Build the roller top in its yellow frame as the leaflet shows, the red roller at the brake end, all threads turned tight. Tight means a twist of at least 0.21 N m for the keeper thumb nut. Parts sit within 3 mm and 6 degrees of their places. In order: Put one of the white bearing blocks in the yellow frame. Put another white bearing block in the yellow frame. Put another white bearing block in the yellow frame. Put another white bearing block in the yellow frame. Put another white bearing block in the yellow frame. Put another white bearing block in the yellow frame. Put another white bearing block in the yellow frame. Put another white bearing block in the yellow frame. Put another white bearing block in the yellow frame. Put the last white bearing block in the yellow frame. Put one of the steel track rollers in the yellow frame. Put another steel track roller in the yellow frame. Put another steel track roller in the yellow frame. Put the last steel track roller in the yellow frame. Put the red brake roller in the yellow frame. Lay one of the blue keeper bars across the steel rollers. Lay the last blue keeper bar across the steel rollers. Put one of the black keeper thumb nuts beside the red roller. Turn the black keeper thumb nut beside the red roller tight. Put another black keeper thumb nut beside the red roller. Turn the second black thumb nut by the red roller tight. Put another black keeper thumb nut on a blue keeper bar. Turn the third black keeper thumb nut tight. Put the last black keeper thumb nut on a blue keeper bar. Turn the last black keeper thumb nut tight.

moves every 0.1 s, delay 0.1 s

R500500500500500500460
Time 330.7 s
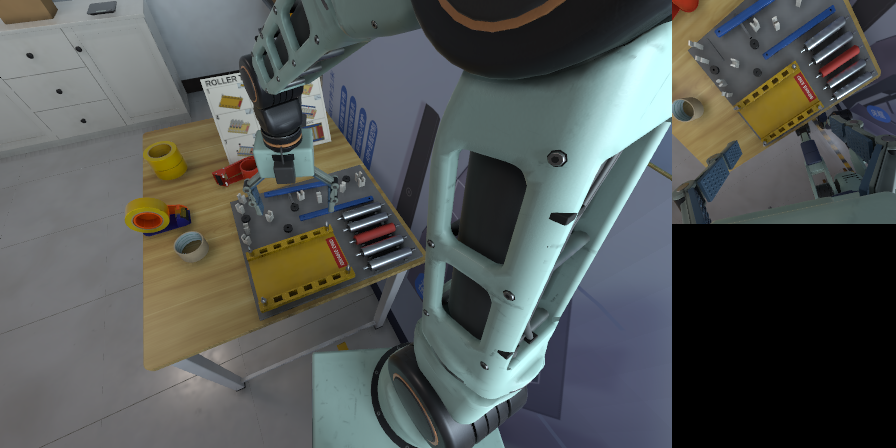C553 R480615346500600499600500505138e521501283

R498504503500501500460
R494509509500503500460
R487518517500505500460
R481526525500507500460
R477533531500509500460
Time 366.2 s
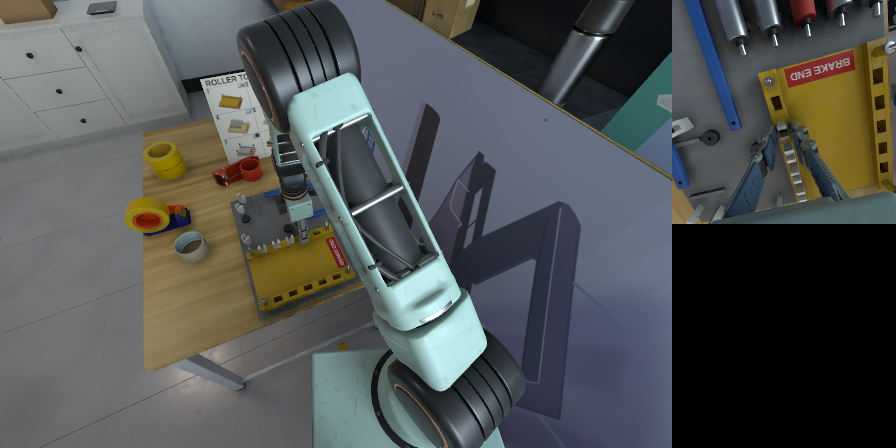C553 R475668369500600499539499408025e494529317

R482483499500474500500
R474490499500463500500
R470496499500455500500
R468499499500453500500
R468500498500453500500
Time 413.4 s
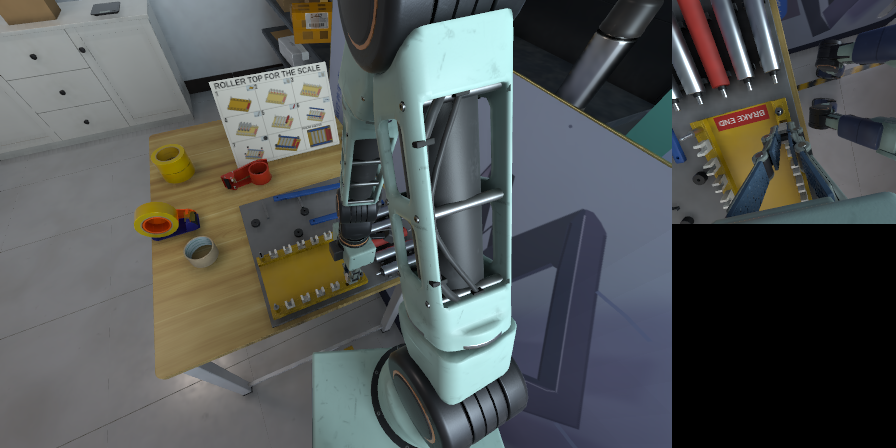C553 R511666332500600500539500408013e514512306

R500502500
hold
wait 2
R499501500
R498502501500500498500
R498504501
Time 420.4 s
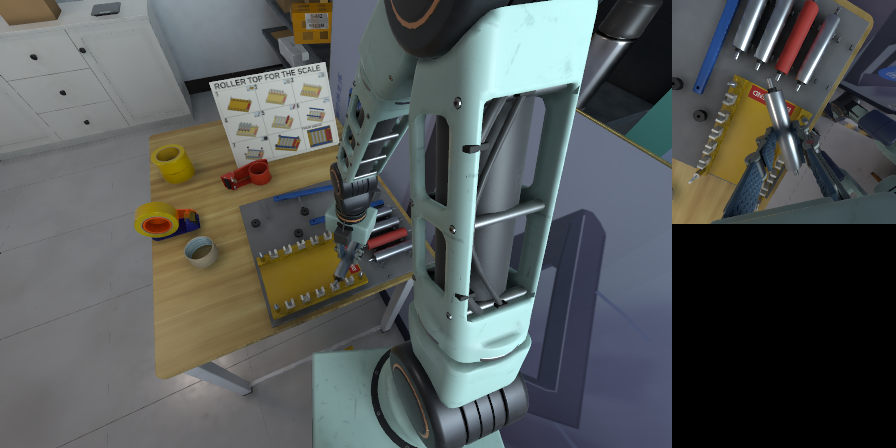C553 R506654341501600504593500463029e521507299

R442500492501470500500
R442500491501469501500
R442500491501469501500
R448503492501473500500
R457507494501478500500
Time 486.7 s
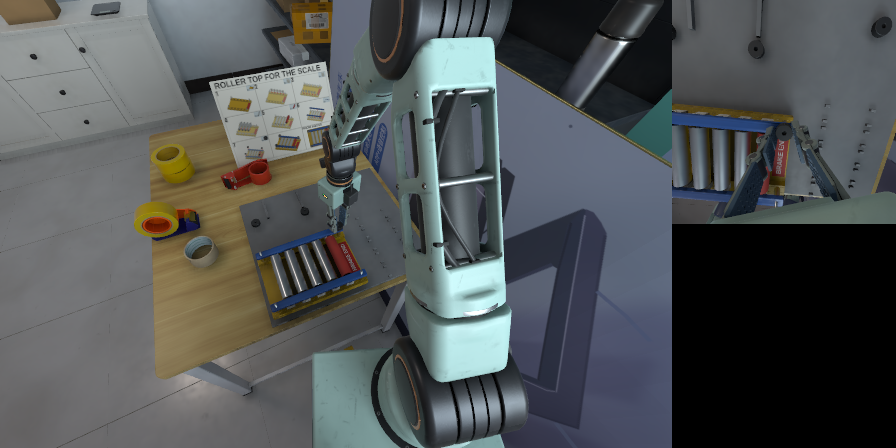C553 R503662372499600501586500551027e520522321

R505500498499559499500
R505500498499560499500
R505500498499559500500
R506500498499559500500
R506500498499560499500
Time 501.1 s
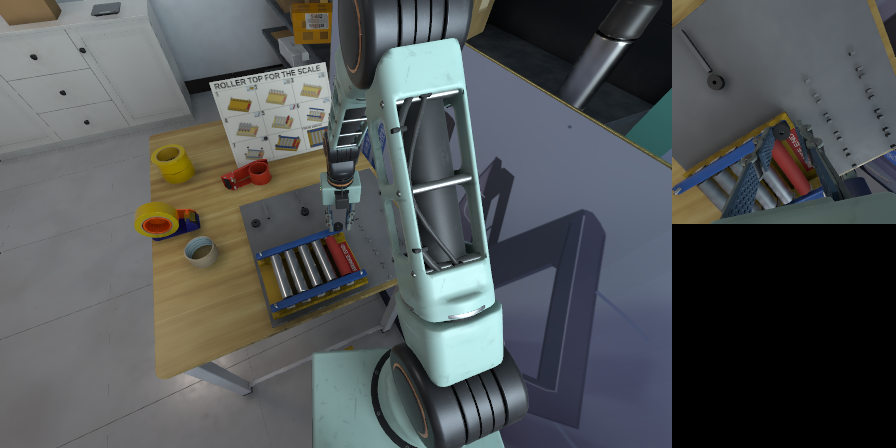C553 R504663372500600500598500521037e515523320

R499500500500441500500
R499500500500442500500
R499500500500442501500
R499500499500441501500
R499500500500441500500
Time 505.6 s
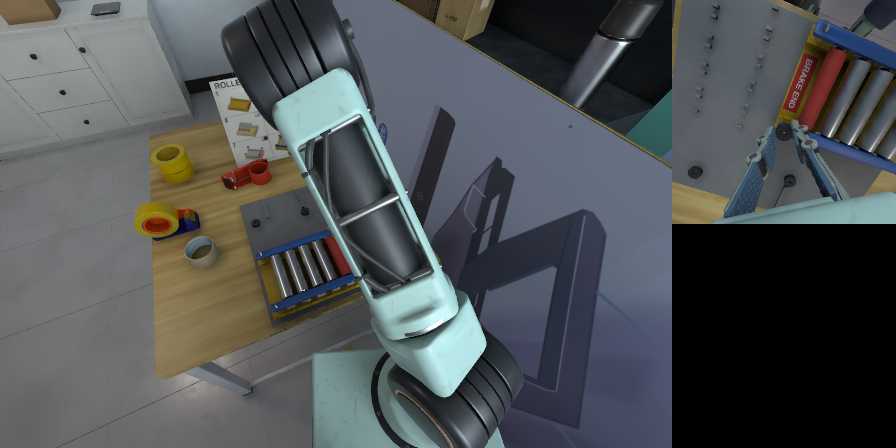C553 R503663372499600501440500420026e492528313

R507500501500525499500
R507500501500525499500
R507500501500525498500
R508500501500525498500
R508500501500525499500
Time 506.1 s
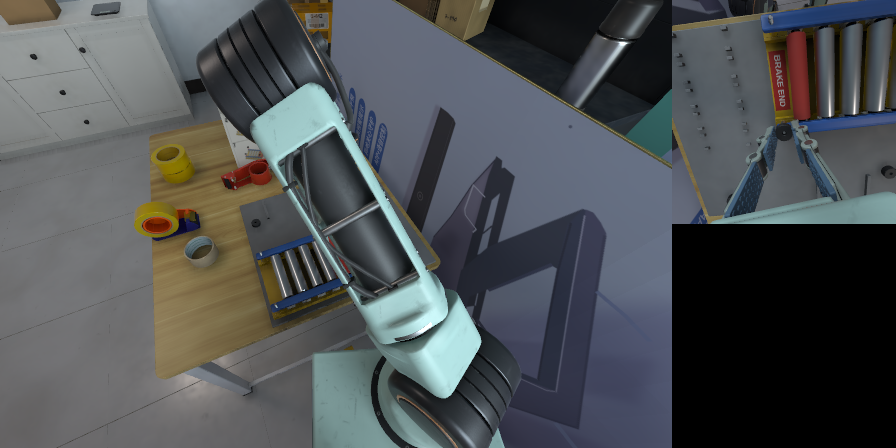C553 R502663372499600500412499452026e488530312

R508500501500525498500
R508500501500526498500
R509500501500524498500
R509500501500514498500
hold
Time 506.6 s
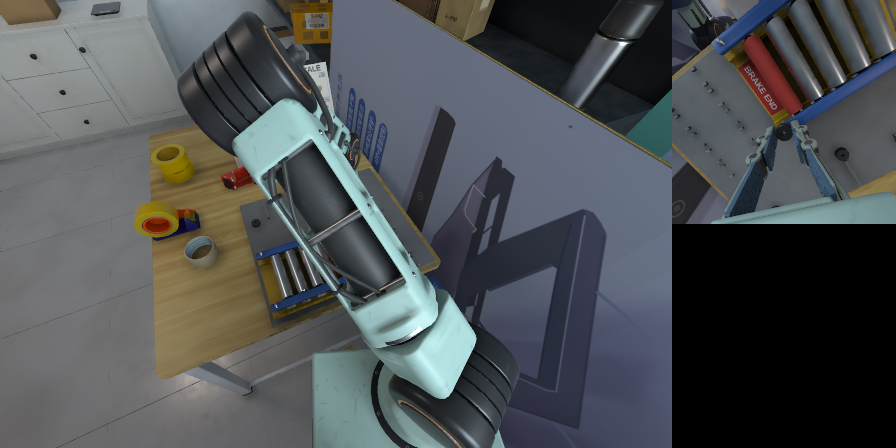C553 R502663372499600500400499496026e483533311

hold
R501500500500500500500
hold
hold
hold
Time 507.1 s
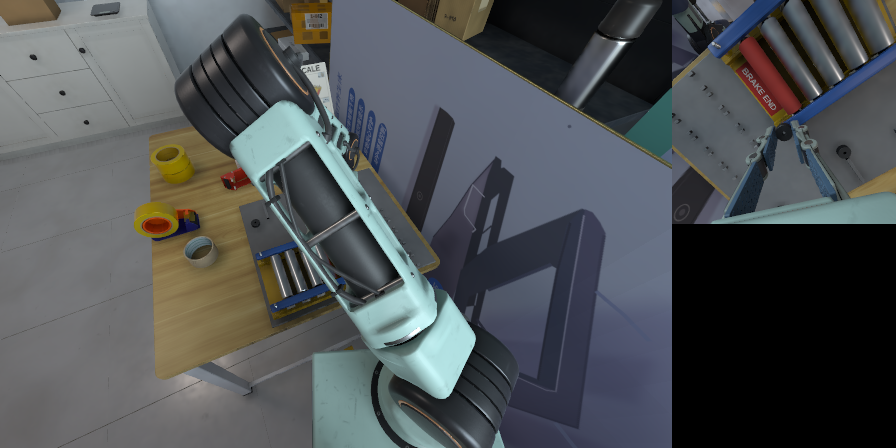C553 R502663372499600500400499497026e482533311

R500500500500500500500
hold
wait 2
R501500500500500500511
R504500500500502499500
R508500501500500499500
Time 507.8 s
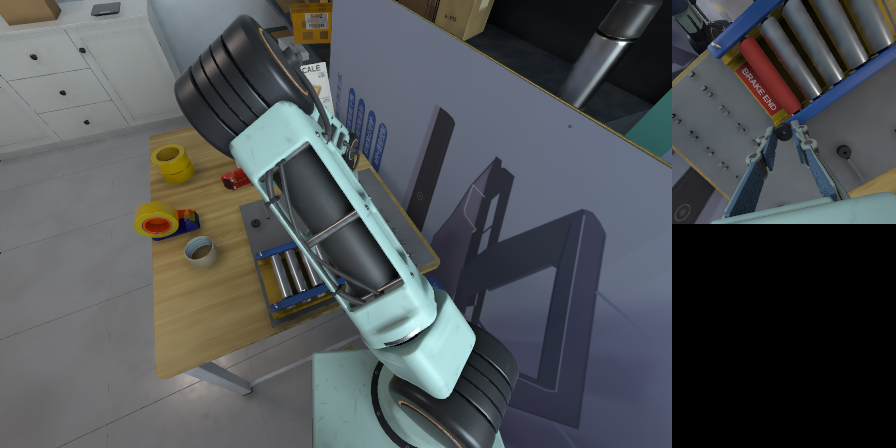C553 R502663372499600500400499499033e482534311

R506500501500479499500
R503500500500456499500
R502500499499445499500
R502500499499441499500
R501501500499442500500
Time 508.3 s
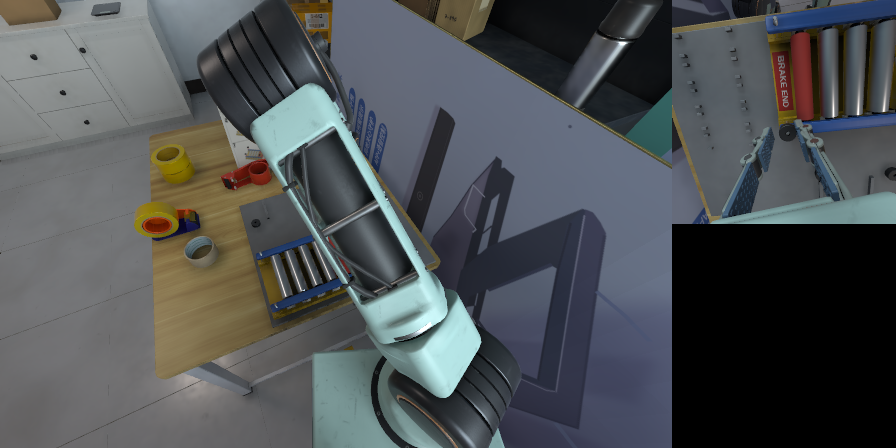C553 R504663372501600500428500430038e489529313

R500500500499442500500
R499500500499442500500
R498500500500442500500
R499500500500442501500
R499500500499443500500
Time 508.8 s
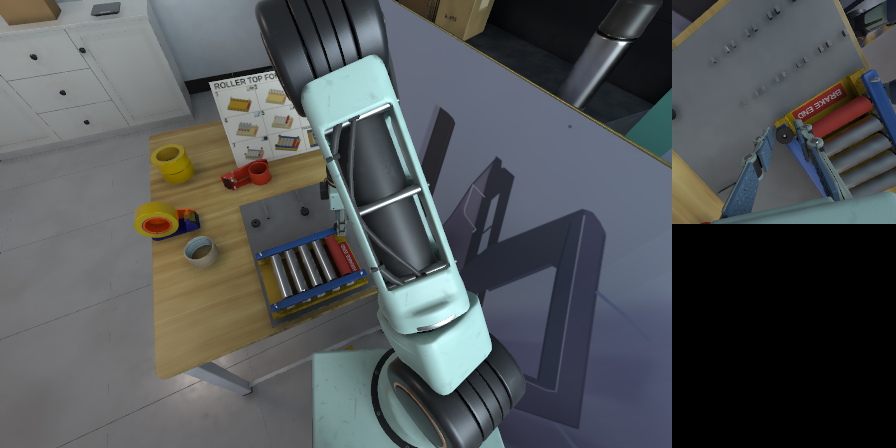C553 R504663372500600501519501402037e499525316

R500500500499444500500
R499500500499444500500
R499499500500443500500
R499500500500442500500
R499500499499443500500e518499505
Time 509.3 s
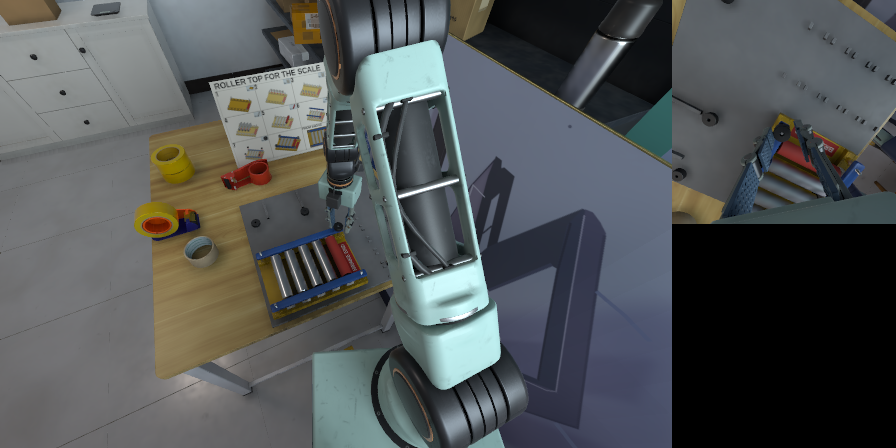C553 R504663372500600501596500472037e510523319

R499500500499447500463
R499500500500464501500
R500500500500484501500
R500500500500495500500
hold
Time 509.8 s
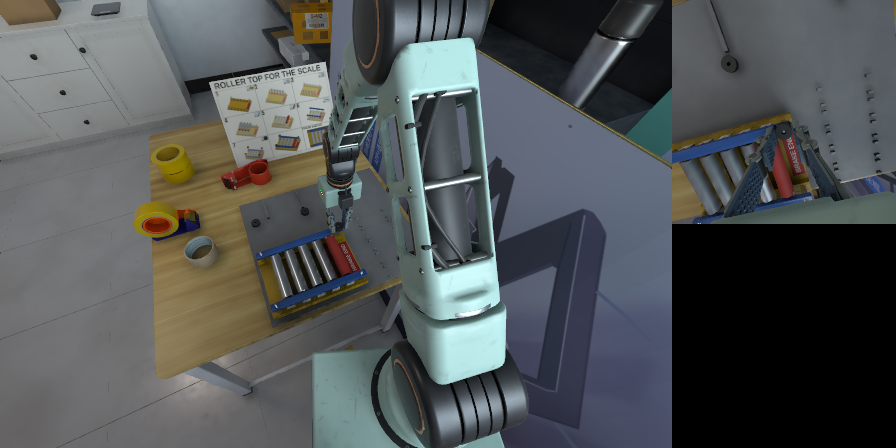C553 R503663372499600500593500538027e518523321

hold
hold
hold
R503500500500525500500
R503500500500547500500
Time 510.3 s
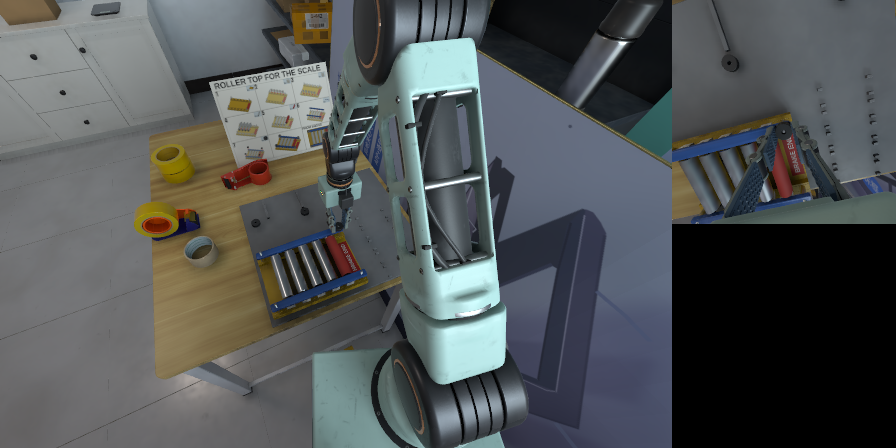C553 R503663372499600500594501534026e518523321

R503500501500544499500
R504500501500534499500
R504500501500528499500
R504500501500527499500
R505500501500527499500
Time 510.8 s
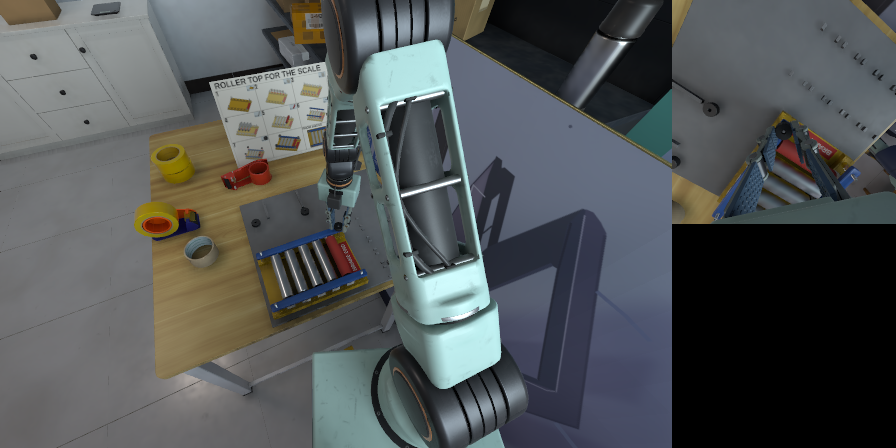C553 R503663372499600500593501462026e510523319

R505500501500527499500
R505500501500527499500
R505500501500527499500
R506500500500527499500
R506500500501528499500
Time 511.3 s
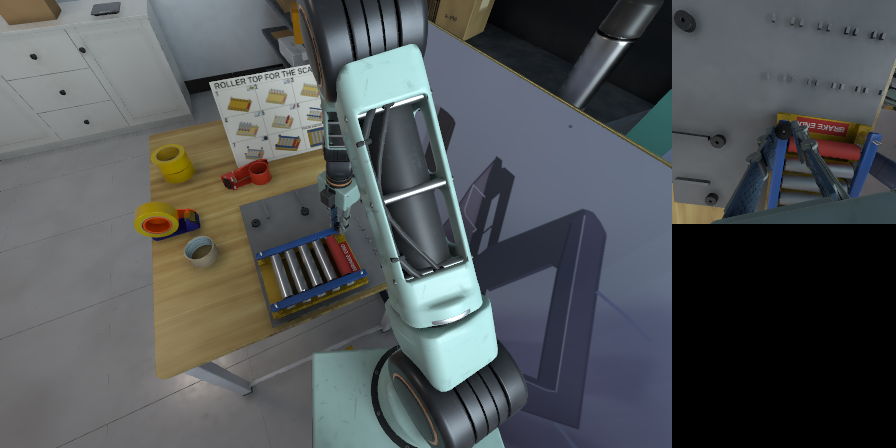C553 R503663372499600500565500424026e506524318

R506499500501527499500
R506499500500527499500
R507499500500527499500
R507499500500527499500
R507499500500527498500
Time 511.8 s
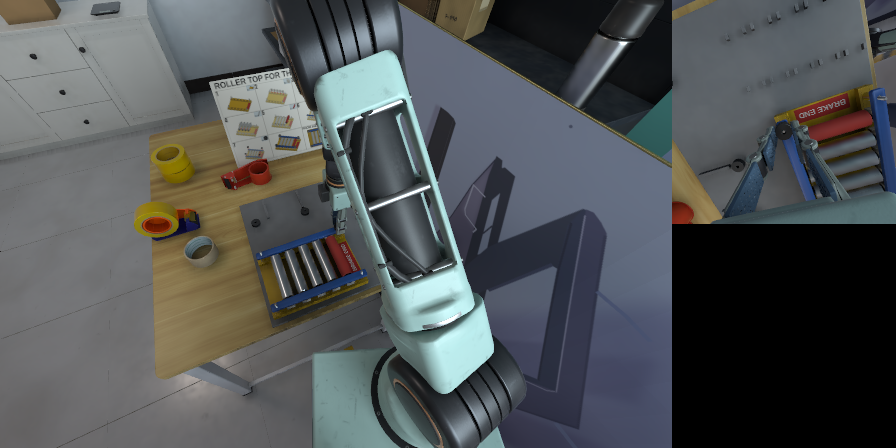C553 R503663372499600500522500403026e501525316

R507499500500527498500
R507499500500528498500
R507499500500528498500
R507499500500528498500
R507499500500526498500
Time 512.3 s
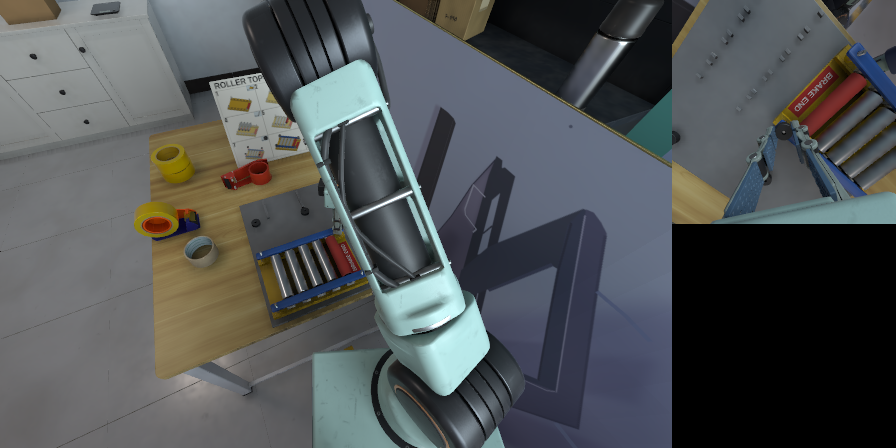C553 R502663372499600500475500403026e496527315

R507499500500520499500
R507499500500515499500
R507499500500512498500
R500500500500499500500
hold
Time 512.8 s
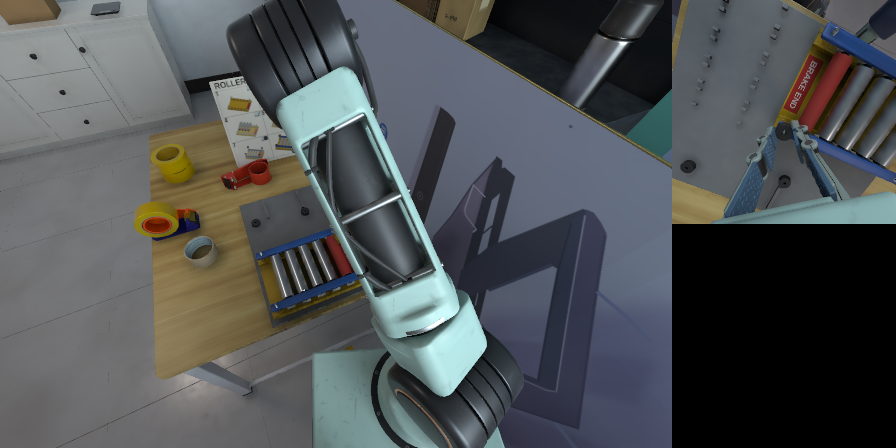C553 R503663372499600500458499409026e494527315

hold
hold
hold
R501500500500513500500
R501500500500525500513
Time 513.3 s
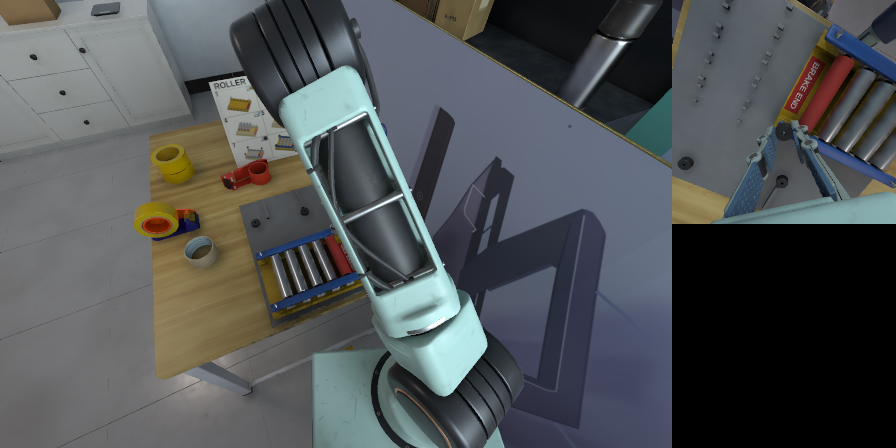C553 R502663372498600500453499412026e493528314

R500500500500520500500
R500500500
hold
R500498500
R499491501500499500500
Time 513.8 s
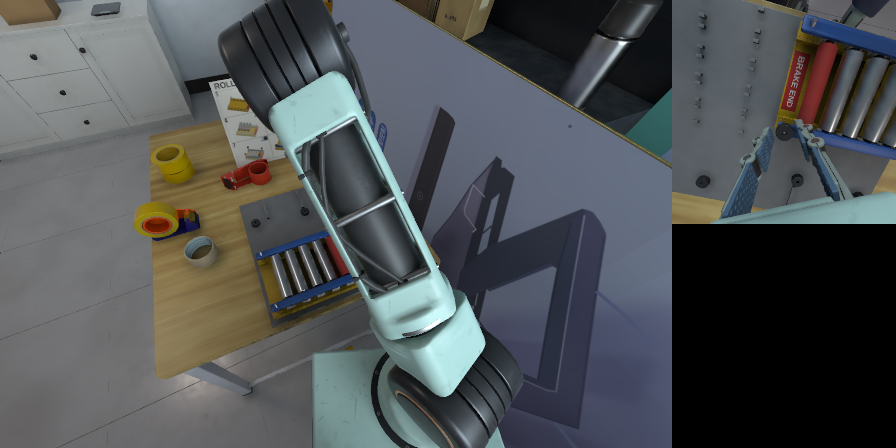C553 R502663372498600500438499421039e492528314

R498485502500495500505
R492486508500483500500
R485491514500469500500
R481497517500460499500
R479500519500455499500
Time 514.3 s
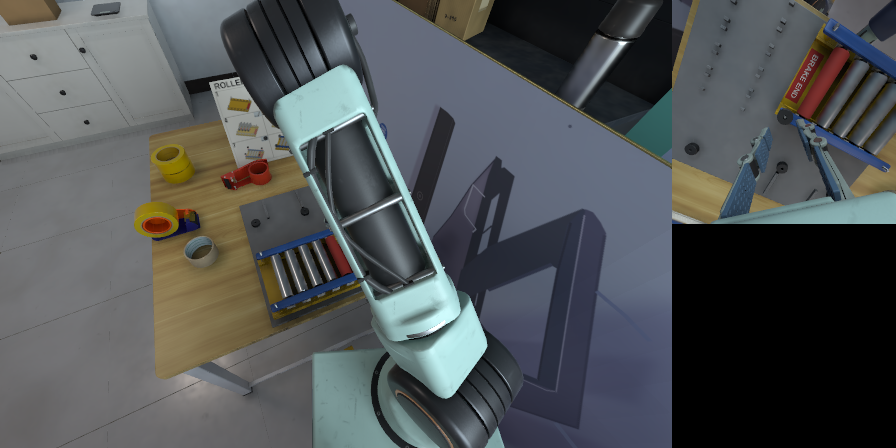C553 R498657376499600500468499405044e493526313

R478500520500453500500
R478500520500453501500
R478500519501453500500
R478501520501453500500
R478500520500454500500
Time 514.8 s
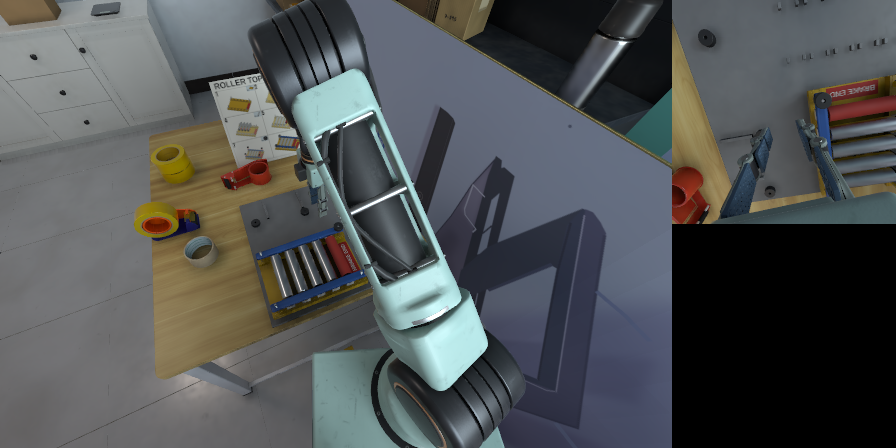C553 R485657388500600500561500421044e496532321

R479501519500455500500
R481504517501460501500
R485510514501466501500
R490518509500478500500
R495523504500490500500
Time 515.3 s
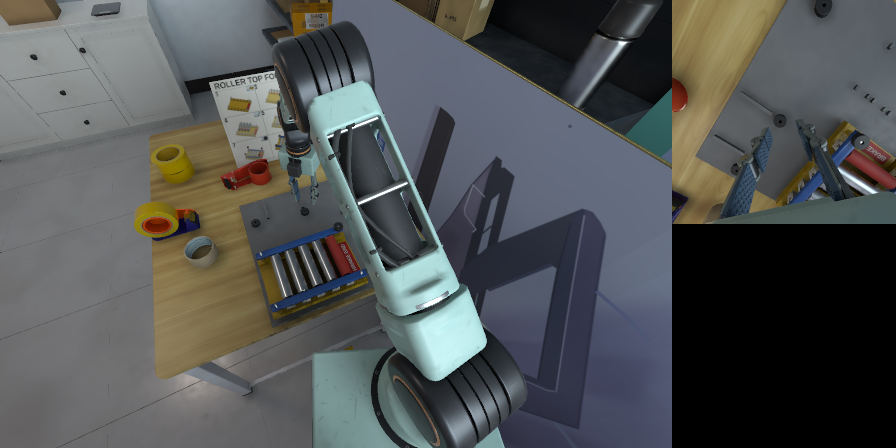C553 R476661396500600500597500477044e497540328

R499521501
R501515501501499501500
R500508500
hold
hold
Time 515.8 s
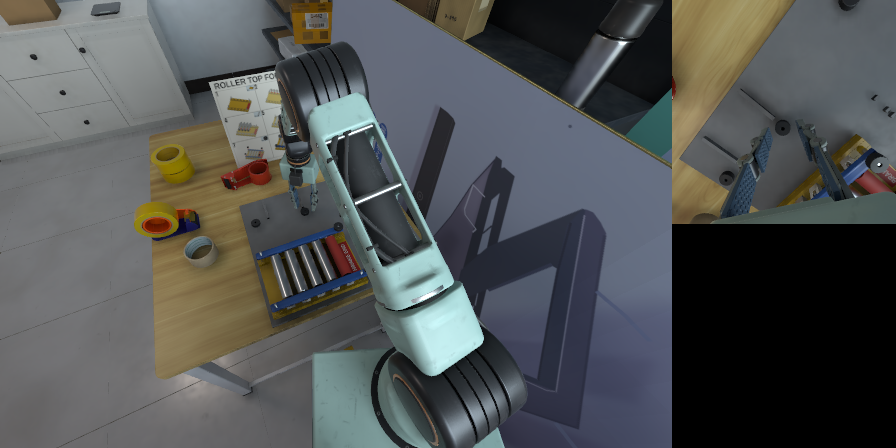C553 R476668397500600500598500480044e497544331

hold
R498507499500501499500
R497514498
R497515499
R499512500500500500478
R500507500
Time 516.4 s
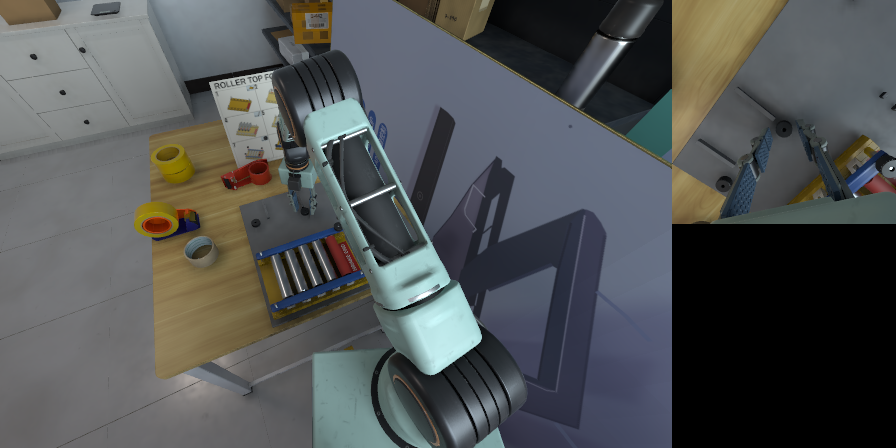C553 R475673396501600500598499479044e495548332

hold
hold
hold
hold
R500498500
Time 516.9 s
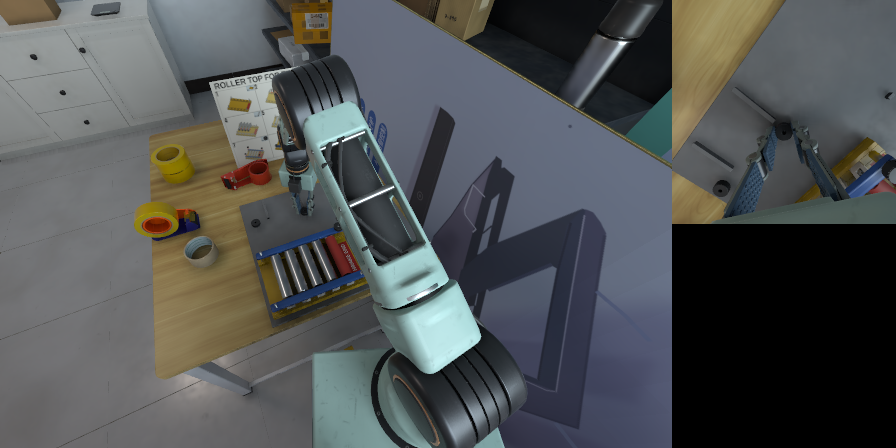C553 R475675396500600500598500479027e495548332

R500489500
R500478499
R501464499500498500500
R503457496500493500500
R510466487499480500500
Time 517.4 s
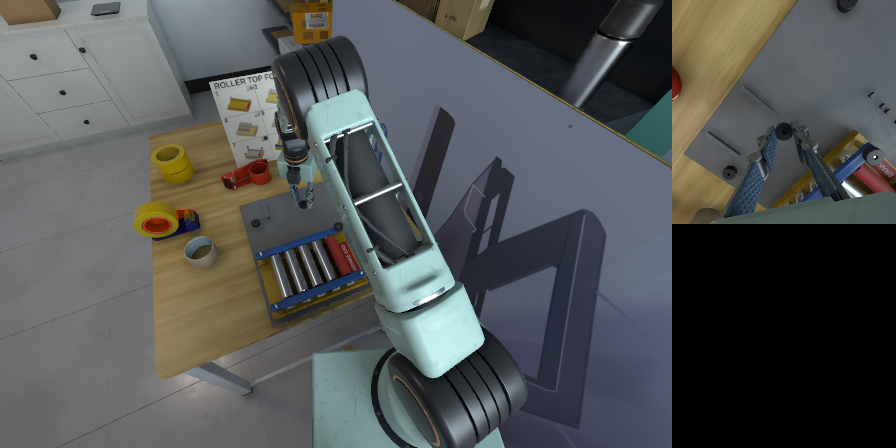C553 R476660395500600501599500484027e498538327

R516482476499467499500e516473486
R520493470499459499500e519475487
R522497468499455500500e524477489
R523500467499452500500
R523500467499452500500
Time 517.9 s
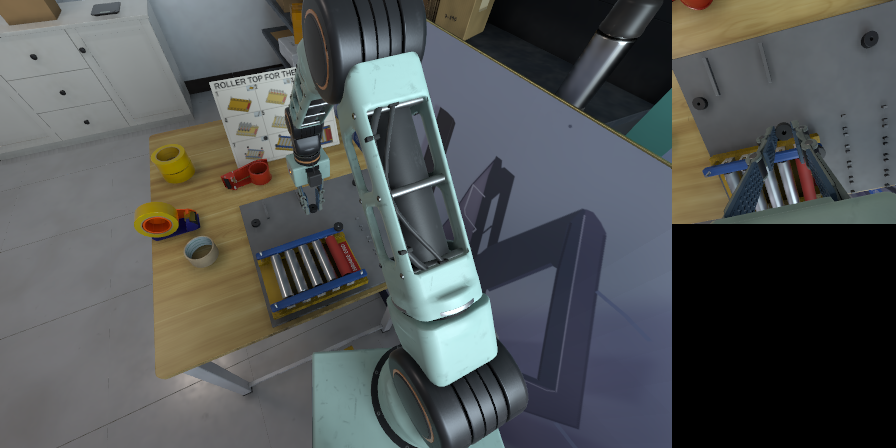C553 R487655380500600501582500558027e510524320

R522499467500453499500
R523499466500452499500
R523499466499452500500
R523499467499453500500
R522499468499453500500
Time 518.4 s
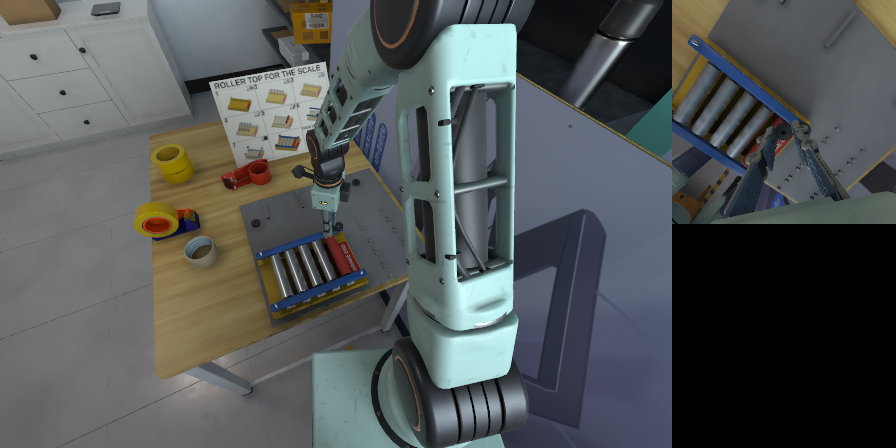C553 R500655362500600501505499600027e525515314

R522500467499453499500
R523500467500453499500
R523499467500452500500
R522499468499454500500
R520500470499458500500
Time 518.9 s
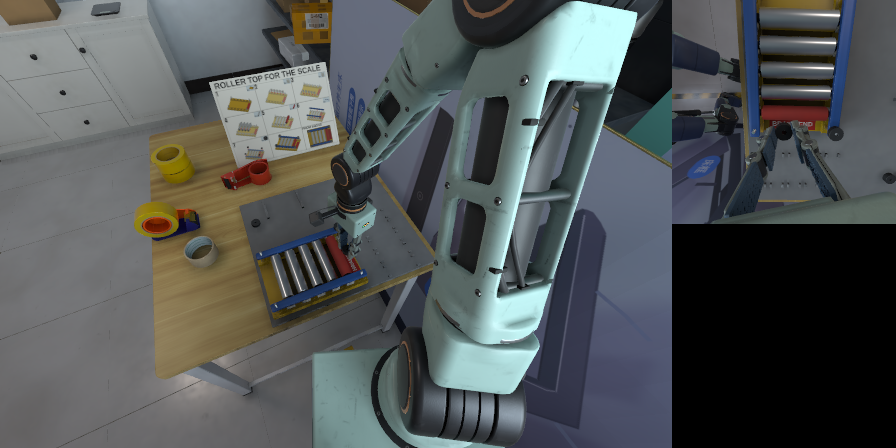C553 R512655344500600501425499566027e537510306

R517501476500465500500
R513502482500473500500
R507506489499484500500
R502509495499494500500
R500506499
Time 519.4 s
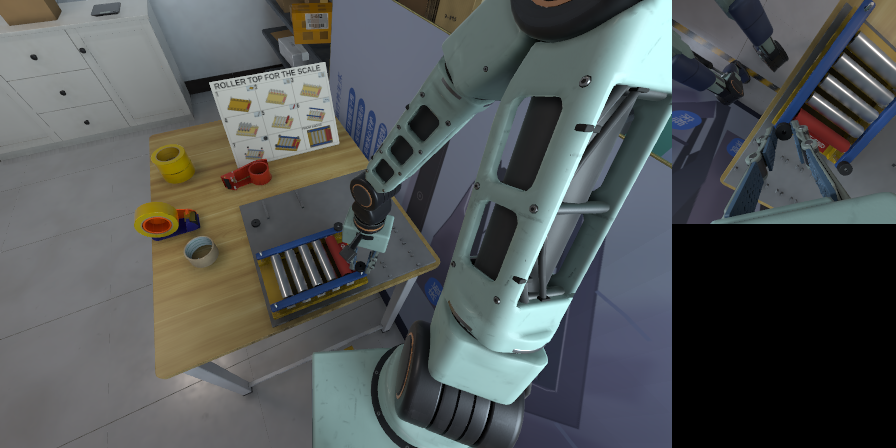C553 R518657335499600500404499529027e542509304

hold
R500500500
hold
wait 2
R501501500
R503502501
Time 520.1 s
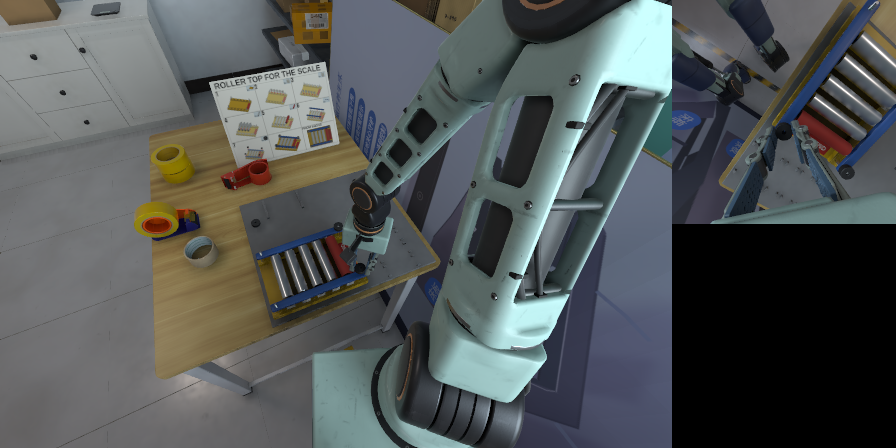C553 R518658335500600500404500529027e542509304

R504503502
R504504502
R503504501
R501504500
R500505500
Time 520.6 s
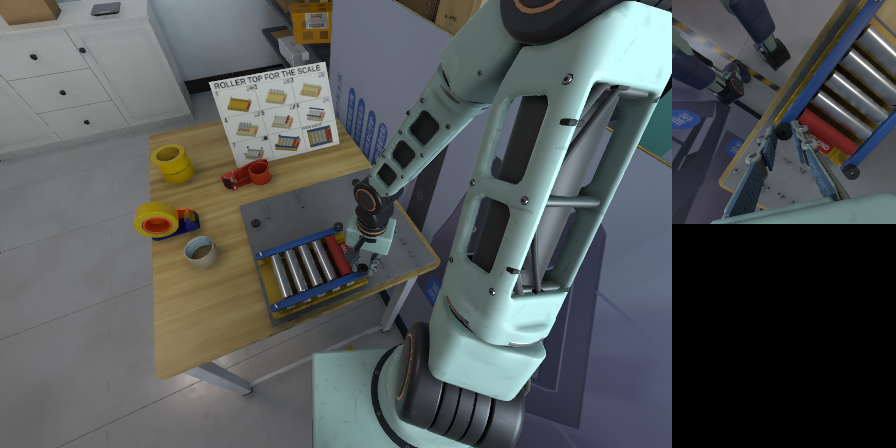C553 R520660336499600500404500530027e543510306

R499505500
R500506500
R500508500
R500505500
hold
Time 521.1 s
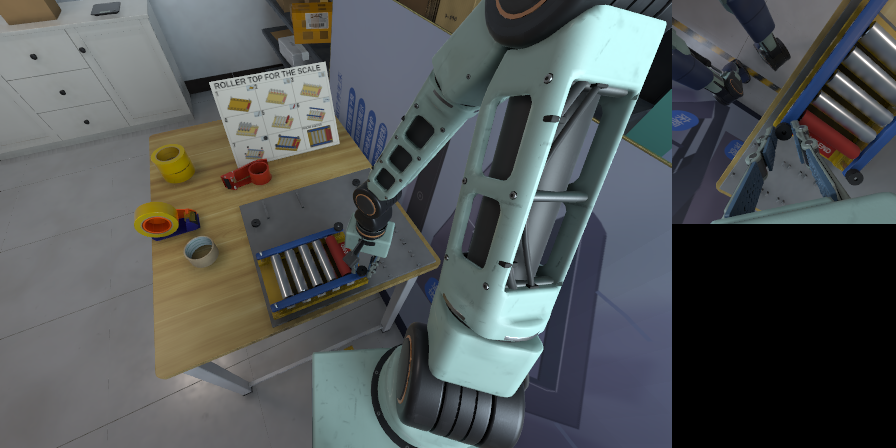C553 R520662336500600500404500529027e542512309

hold
R502501500500525500500
R502501500500549499500
R503501500500558499500
R503501500499560499500
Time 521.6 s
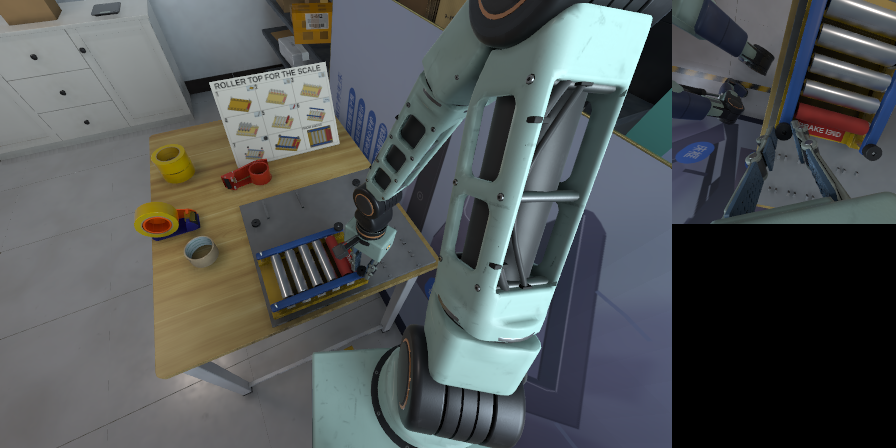C553 R520662336499600501436499577027e537511308

R503501499499560499500
R504501499499560499500
R504501499499560499500
R504501499499560499500
R504501499499560499500
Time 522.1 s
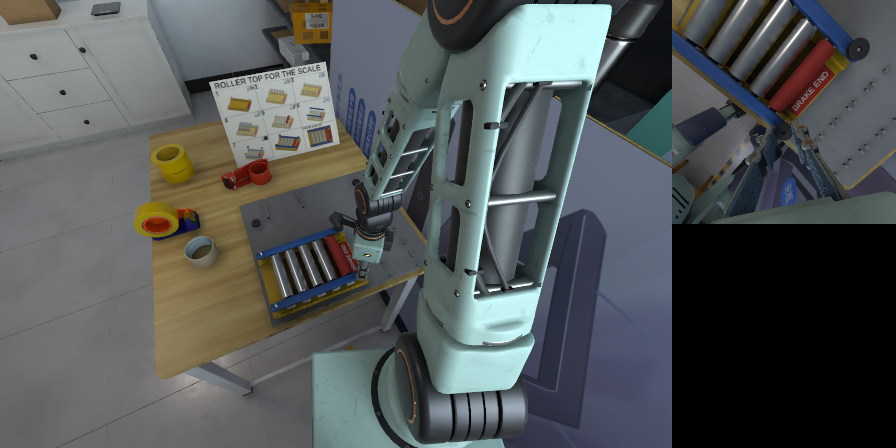C553 R519662335499600501542500591027e528510306

R504501499499560499500
R505501499499560499500
R505500499499560499500
R505500499499560499500
R505500499499560499500
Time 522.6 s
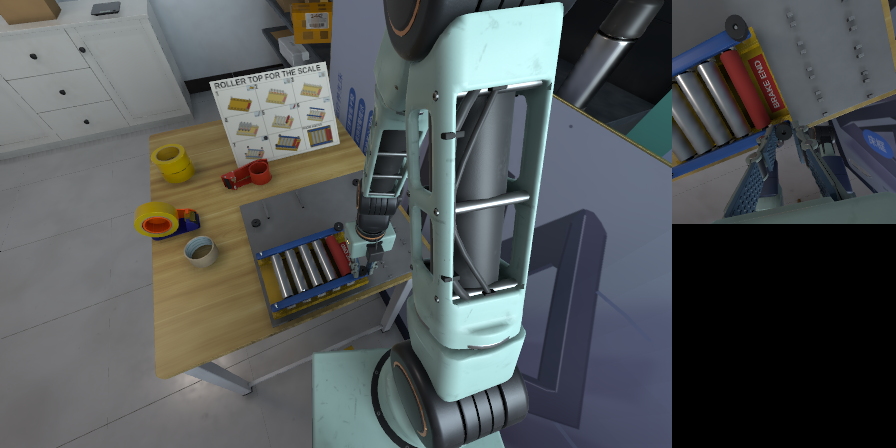C553 R519662335499600500600501503027e520510304

R505500499500561499500
R505500499500560499500
R506500500500560499500
R506500500500560498500
R506500500500560498500e473506495
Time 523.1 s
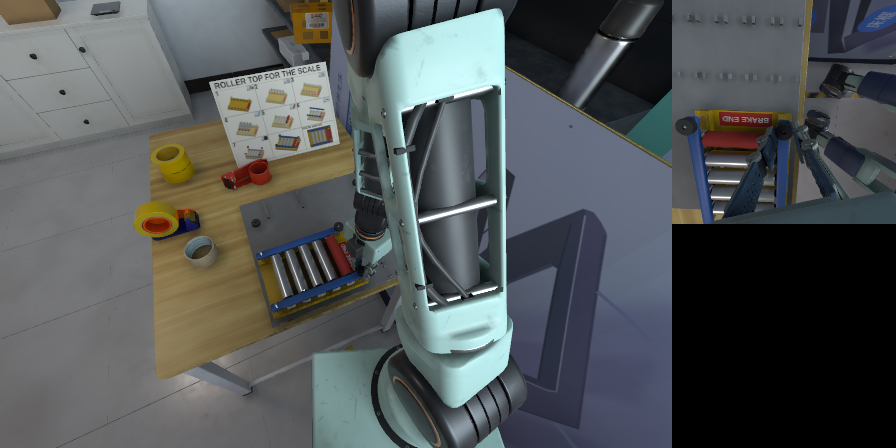C553 R518663335498600500546501411027e510512302

R507500500501561498500e473507495
R507500500501560498500
R507501500501559498500
R507501501501560498500
R508501501501557498510
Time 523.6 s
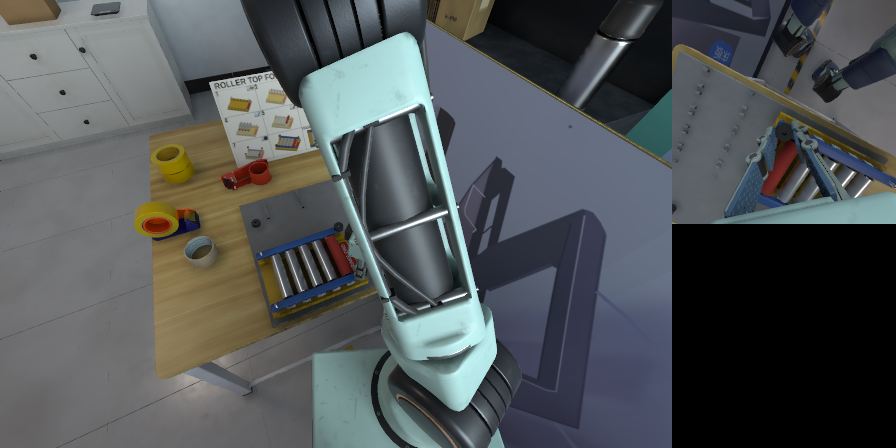C553 R518663336498600501441499420027e499515300

R508500501500539497500
R505500502500513498500
R503500501500481498500
R503499501500455499500
R502499500500443499500
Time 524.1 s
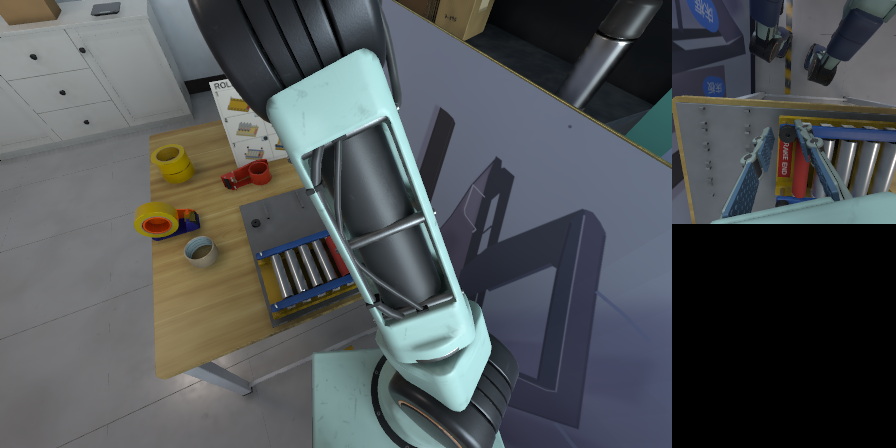C553 R519663335500600500439500420037e498515300

R501499500500440500500
R499499500499441500500
R499500501499442500500e517496504
R499500501499441501500
R499500500499442501500
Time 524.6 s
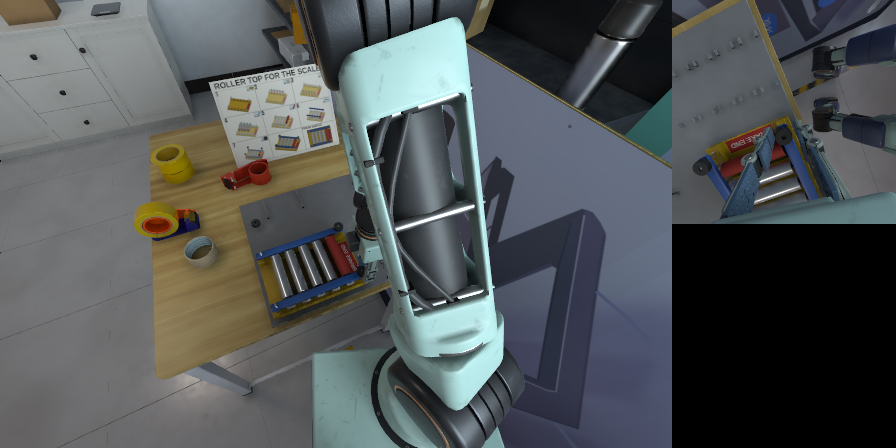C553 R520662335500600500547500412037e509512302

R499500500500442500500
R499500499500441500500
R499500498499441500500
R500500499499442500500
R500500499499442500500
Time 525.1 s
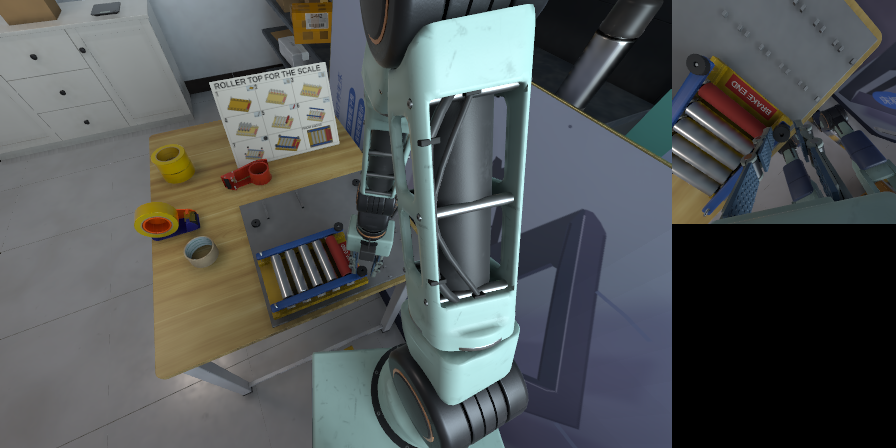C553 R519662336500600500600500503037e519510304

R500500499499441500500
R499500499499441500500e512500502
R499500499500442500500
R499500500500441500500
R499500500500442500500
